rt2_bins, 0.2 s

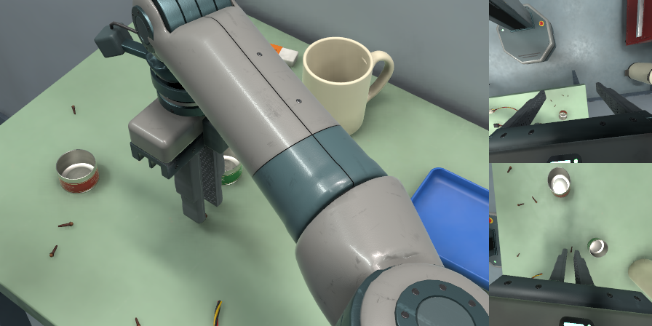R 629 205 30, 0 0 -100, 100 -1 0, 18. L 378 427 213, 0 0 -100, 0 100 0, 128. Camera 253 -146 709, 50 39 -77, 60 -80 -1

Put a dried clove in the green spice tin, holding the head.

0 128 128 127 128 128 128 220 128 128 128 128 128 128 0
